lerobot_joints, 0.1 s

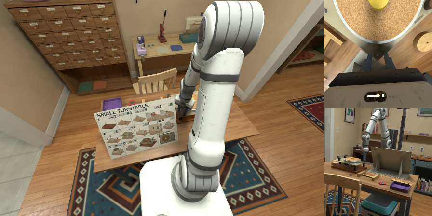R joints 12 21 131 0 28 28, 437 -80 916, 0 0 -100, -64 -77 0, 36. Torso joints 518. Base. Head -11 51. Camera -2 136 1546, 61 -11 -78, -18 -98 0
{"j1.pos": 12.0, "j2.pos": 21.4, "j3.pos": 131.0, "j4.pos": 0.1, "j5.pos": 27.7, "j6.pos": 27.5, "grip.pos": 33, "t1.pos": 517.8, "forward.pos": 0.0, "left.pos": 0.0, "turn_left.pos": 0.0, "pan.pos": -10.5, "tilt.pos": 51.5}

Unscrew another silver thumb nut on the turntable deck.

{"j1.pos": 12.1, "j2.pos": 23.3, "j3.pos": 131.3, "j4.pos": 0.1, "j5.pos": 25.4, "j6.pos": 27.5, "grip.pos": 33, "t1.pos": 517.8, "forward.pos": 0.1, "left.pos": 0.0, "turn_left.pos": 0.0, "pan.pos": -10.5, "tilt.pos": 51.5}
